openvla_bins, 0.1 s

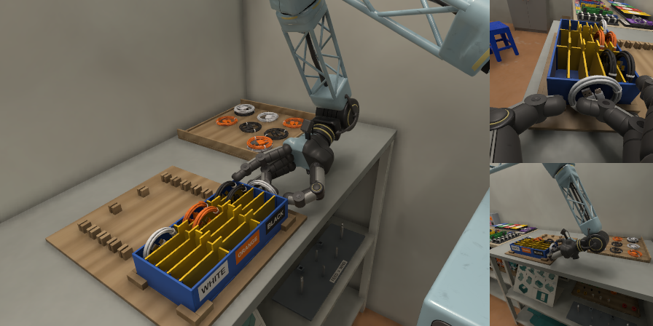R 72 74 747, -56 71 -42, -79 -31 53, 13, tips 0 -20 159, 30 97 175, 0 16 160, -30 95 176. Base. Camera 1339, -5 -87 -49

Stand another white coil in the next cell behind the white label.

129 125 129 132 122 127 22 128 128 128 128 128 128 128 128 128 128 128 128 128 128 128
